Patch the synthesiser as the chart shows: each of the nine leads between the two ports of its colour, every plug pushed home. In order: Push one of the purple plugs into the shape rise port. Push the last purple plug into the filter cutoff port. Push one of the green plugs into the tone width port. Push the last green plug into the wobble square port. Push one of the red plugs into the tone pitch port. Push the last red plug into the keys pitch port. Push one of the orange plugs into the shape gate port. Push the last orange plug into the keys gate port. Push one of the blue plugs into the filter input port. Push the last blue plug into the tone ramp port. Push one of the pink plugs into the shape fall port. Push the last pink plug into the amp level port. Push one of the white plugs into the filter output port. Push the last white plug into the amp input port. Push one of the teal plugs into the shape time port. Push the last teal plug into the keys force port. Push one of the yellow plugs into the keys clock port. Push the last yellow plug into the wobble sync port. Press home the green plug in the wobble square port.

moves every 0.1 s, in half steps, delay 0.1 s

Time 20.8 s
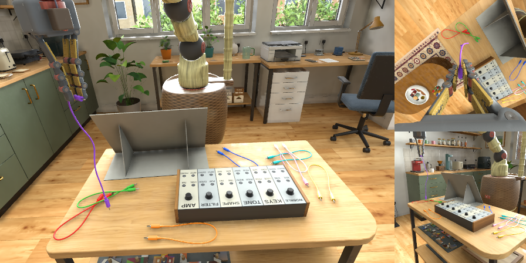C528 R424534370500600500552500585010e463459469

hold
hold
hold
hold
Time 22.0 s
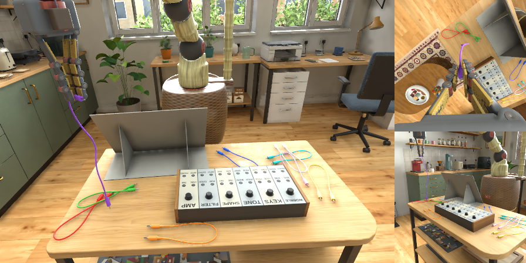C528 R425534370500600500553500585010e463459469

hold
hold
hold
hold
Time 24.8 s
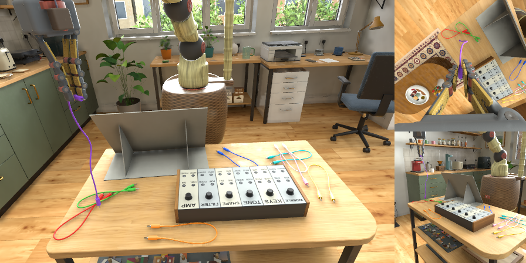C528 R425534370500600500553500585010e463459469

hold
hold
hold
hold
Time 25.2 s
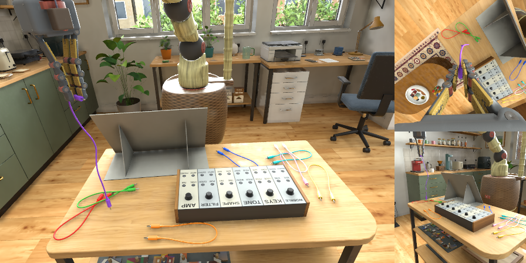C528 R425534370500600500553500585010e463459469

hold
hold
hold
hold
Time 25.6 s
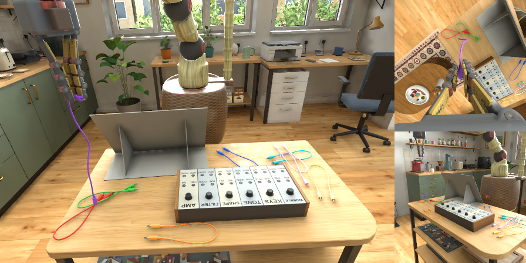C528 R425534370500600500553500585010e463459469

hold
hold
hold
hold
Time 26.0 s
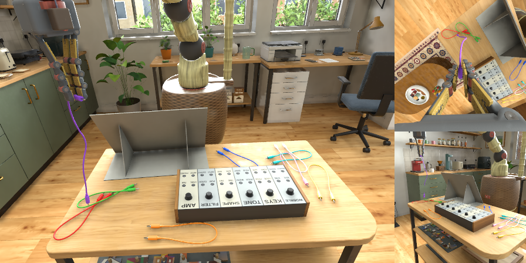C528 R425534370500600500553500585010e463459469

hold
hold
hold
hold
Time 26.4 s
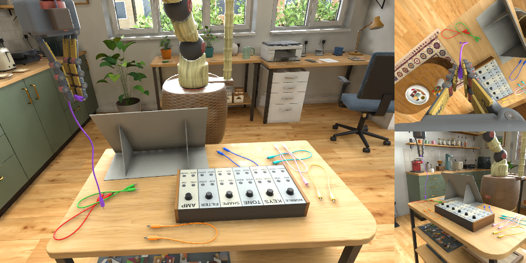C528 R425534370500600500553500585010e463459469

hold
hold
hold
hold
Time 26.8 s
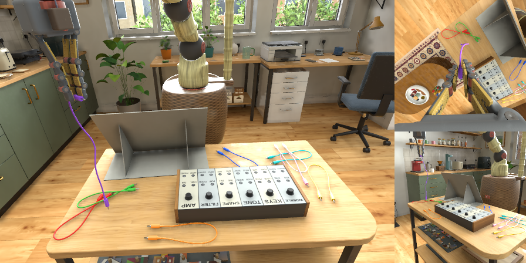C528 R425534370500600500553500585010e463459469

hold
hold
hold
hold
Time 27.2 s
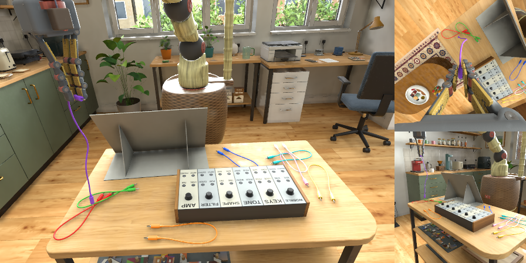C528 R425534370500600500553500585010e463459469

R515506508504498505500
R530516514506494510500
R555530522510490518500
R573538527512488524500
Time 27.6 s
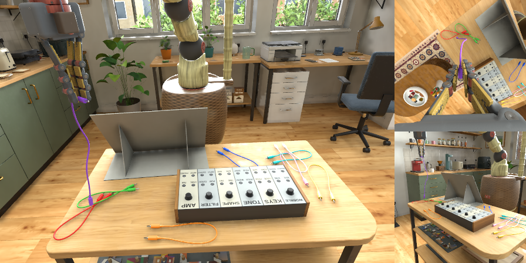C528 R427537371497600502551500586010e465458469

R585546533515484530500
R589550534516484531500
R589552534516484531500
R589554534513484531500
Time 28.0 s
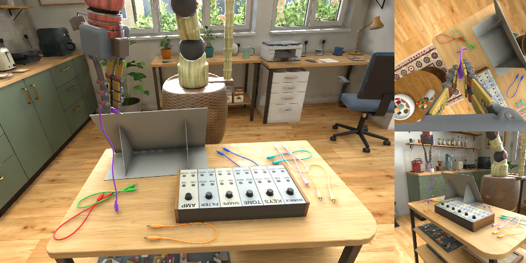C528 R444547377477597510542501591010e478454471

R592554535513482531500
R592554535511482532500
R591556533511484532500
R589556534510484531500
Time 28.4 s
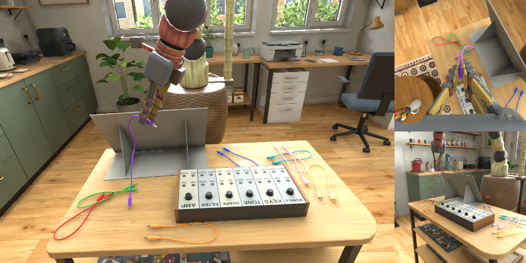C528 R463559384453587514530500595010e493455470

R589556534507484530500
R588556536507484530500
R588556536506484532500
R587556534505484530500
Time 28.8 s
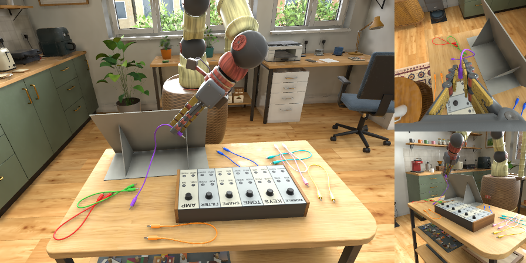C528 R482571390433573513518500598010e509462467

R587556534505484530500
R583558537505486530500
R578562534502486530500
R567564530501486526500
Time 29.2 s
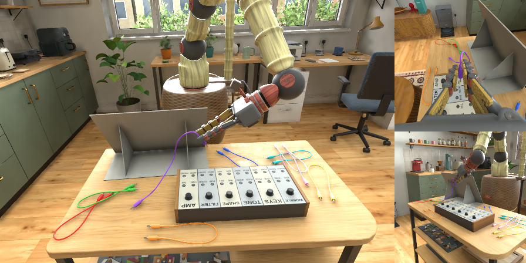C528 R501584398417555506507499600010e527474464

R548568525500490518500
R527570519500494513500
R508568512499496508500
R497562505
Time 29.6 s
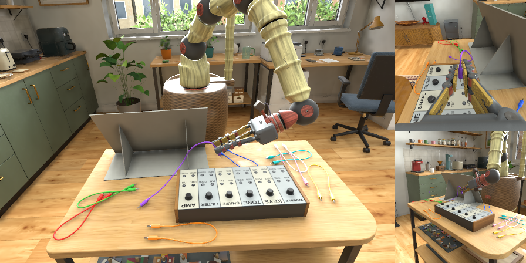C528 R513599403409541500500500600010e541489461

R491552505500498500500
R490540503
R493520504
hold
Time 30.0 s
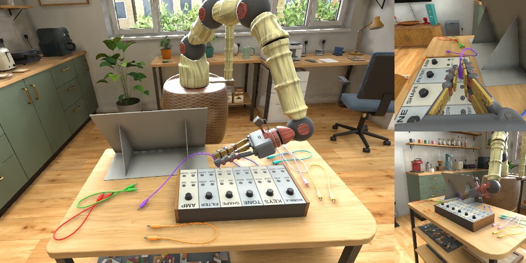C528 R512611403408539499499500600010e543499458

R498496501
hold
hold
hold
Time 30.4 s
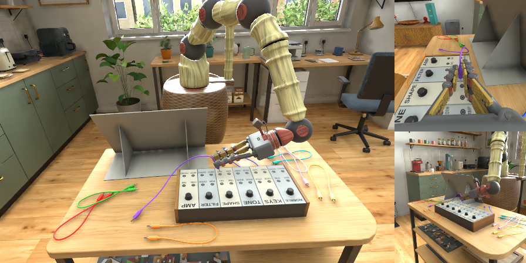C528 R512612403408540499499500600010e543499458

hold
R496498501
hold
hold
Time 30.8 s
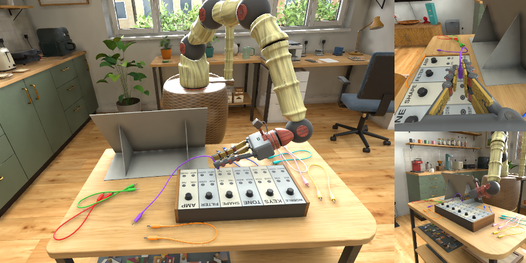C528 R511612403408540499499500600010e543499458

R497496503
hold
hold
hold
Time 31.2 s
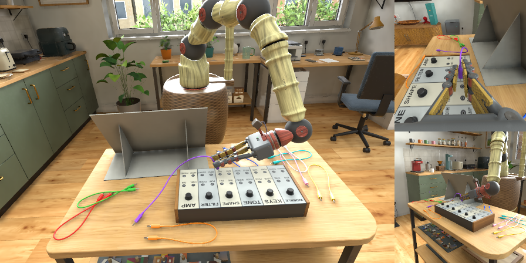C528 R511612403408540499499500600010e543499458

hold
hold
hold
hold
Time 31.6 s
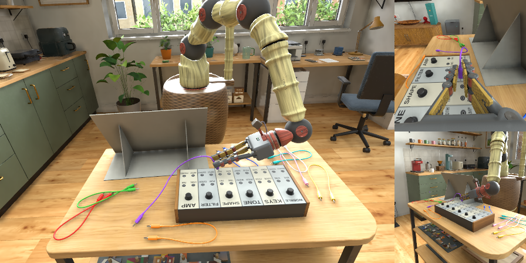C528 R511612403408540499499500600010e543499458

hold
hold
hold
hold
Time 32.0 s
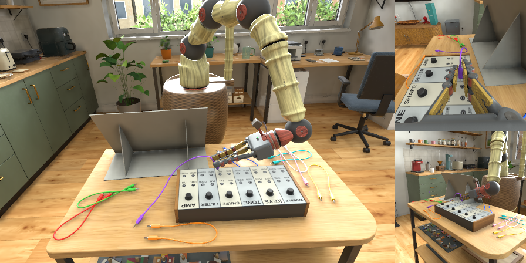C528 R511612403408540499499500600010e543499458

hold
hold
hold
hold
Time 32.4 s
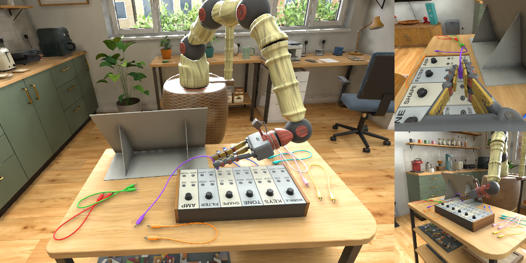C528 R511612403408540499499500600010e543499458

hold
hold
hold
hold
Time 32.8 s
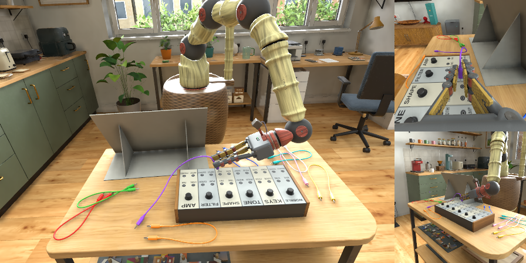C528 R511612403408540499499500600010e543499458

hold
hold
hold
hold
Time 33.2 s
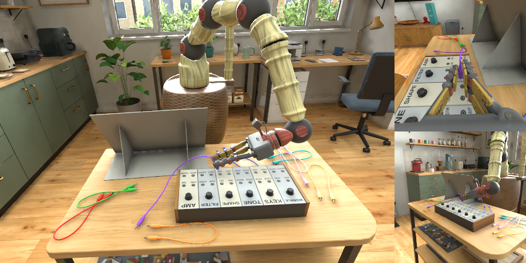C528 R511612403408540499499500600010e543499458

R498506504
R498514507
R498518507
R500514503
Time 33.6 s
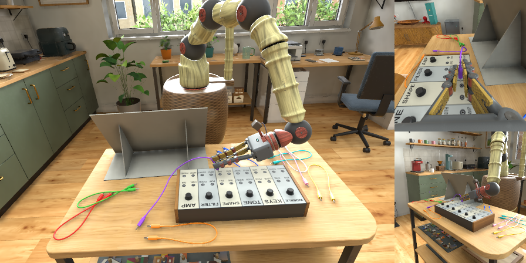C528 R511614404408540499499500600010e543501458

R500506503
hold
hold
hold
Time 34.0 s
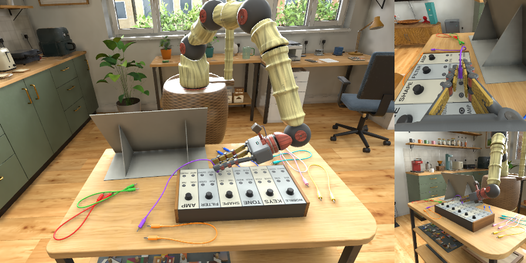C528 R511616404408540499499500600010e543502457

hold
hold
hold
R500498503
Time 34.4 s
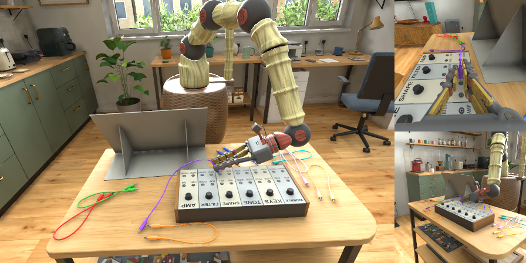C528 R511616404408540499499500600010e543502457

R500500503
R501502502
R501504502
R503506503
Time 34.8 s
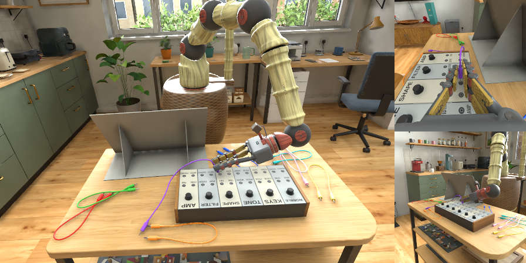C528 R511616404408539499499500600010e544503457

R504506502500500494500
R507506502500500487500
R507504502499500477500
R505504503500500469500
